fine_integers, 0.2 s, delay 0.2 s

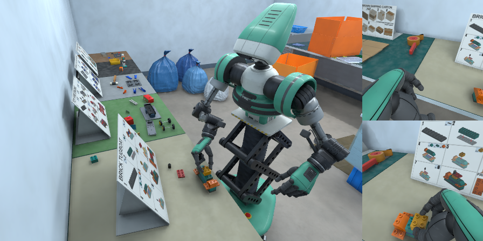R 475 134 78, 9 60 -79, 99 -15 -1, 14, tips 15 26 124, 15 66 125, 7 45 63, -10 43 56, -22 42 51. L 372 399 154, 26 -55 -80, -91 -42 0, 33, tips 15 -14 125, 15 -80 125, 7 -44 74, -10 -40 66, -21 -40 59. Base. Camera 955 679 754, -46 -72 -51, -84 54 0
47489,13350,7770,-19964,-17126,-6727,1437,1523,2591,12402,1490,6582,12519,683,4474,6287,-990,4259,5588,-2186,4156,5105,37216,39853,15354,22682,-14506,7648,3303,1544,-1351,12454,1463,-7955,12536,652,-4353,7403,-1017,-4008,6578,-2127,-3955,5895,0,0,0

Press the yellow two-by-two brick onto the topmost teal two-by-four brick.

47250,13391,7661,-19969,-17124,-6726,35,1740,5691,11203,2085,3384,11120,679,4400,6349,-1071,4340,5590,-2176,4229,5112,37212,39830,15368,22683,-14529,7638,3286,1579,-1379,12446,1465,-7970,12537,653,-4354,7412,-1023,-3999,6574,-2167,-3967,5838,20,7,1
